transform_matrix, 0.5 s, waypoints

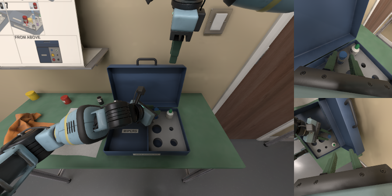R 541 -85 341, 25 -1 -97, 95 -18 25, 36. L 512 -36 96, 57 -58 -58, -71 -70 1, 35. Base. Head 0 44. Camera 217 0 460, 72 0 -69, 0 -100 0
right matrix: 0.176 0.951 0.254 0.541 0.984 -0.179 -0.012 -0.085 0.035 0.252 -0.967 0.341; gripper: 0.036
left matrix: 0.414 -0.711 0.569 0.512 -0.409 -0.703 -0.581 -0.036 0.813 0.008 -0.582 0.096; gripper: 0.035
base: 0.000 0.000 0.000
head: 0.002 0.768

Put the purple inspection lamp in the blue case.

right matrix: 0.010 0.957 0.290 0.620 1.000 -0.012 0.004 -0.003 0.008 0.290 -0.957 0.319
left matrix: 0.619 -0.596 0.512 0.484 -0.413 -0.801 -0.433 0.057 0.668 0.056 -0.742 0.118; gripper: 0.060
